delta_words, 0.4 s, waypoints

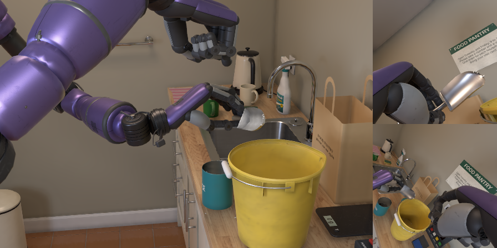R 28 361 1181, 10 99 10, 74 -14 66, 0, tips 57 136 165, 51 193 212, 9 70 112, -17 66 103, -38 66 95. L 161 644 1655, 90 42 14, -37 88 -30, 11, tips 26 -62 217, 37 -99 219, 7 -100 219, -22 -97 213, -49 -99 191. Camera 945, -1 37 93, 100 1 0

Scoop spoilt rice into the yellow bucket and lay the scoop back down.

R right 0 tipaway 0t500500500i500500500m500500500r500500500l500500500 L left 21 down 47 away 59 tipnear 4 ccw 8 tipleft 13 close 11t500467487i499517493m501508497r501505498
